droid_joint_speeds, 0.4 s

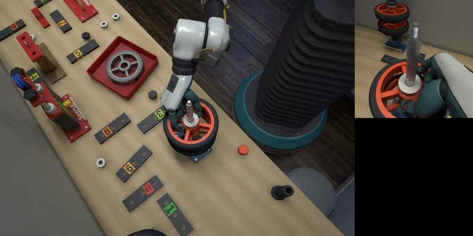R joints 10 49 105 43 -63 57, 528 -422 1000, 28 43 -86, 83 -55 0, 30, tips 16 16 124, 16 77 126, 6 45 63, -10 43 56, -22 42 51. Torso joints 389. Base. Camera 749 -342 1626, -33 -17 -93, -28 96 -8

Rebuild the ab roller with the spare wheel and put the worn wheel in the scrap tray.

[0.00, 0.00, 0.00, 0.00, 0.00, 0.00, 0.59, -0.002, -0.015, 0.000, -0.003, 0.015, 0.000, 0.000, -0.006, 0.020, 0.001, -0.005, 0.018, 0.002, -0.006, 0.013, 0.000, 0.000, 0.000, 0.000]
